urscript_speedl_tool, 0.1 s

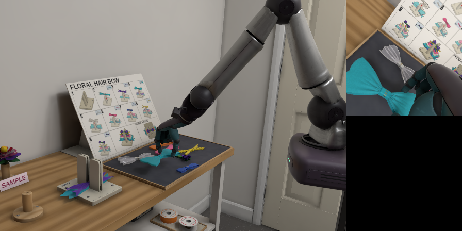R -2 424 1136, 0 100 0, -82 -1 57, 24, tips 15 20 124, 15 72 126, 6 45 63, -11 42 56, -22 42 51. Base. Camera 489, 1 25 97, 100 -5 0

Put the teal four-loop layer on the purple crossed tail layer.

speedl(in_tool([0.188, 0.053, -0.090, 0.00, 0.00, 0.00]), a=5)
rq_move(232)
set_thumb([0.000, 0.000, 0.000])
set_index([0.000, 0.000, 0.000])
set_middle([0.000, 0.000, 0.000])
set_ring([0.000, 0.000, 0.000])
set_little([0.000, 0.000, 0.000])
set_base([0.000, 0.000, 0.00])
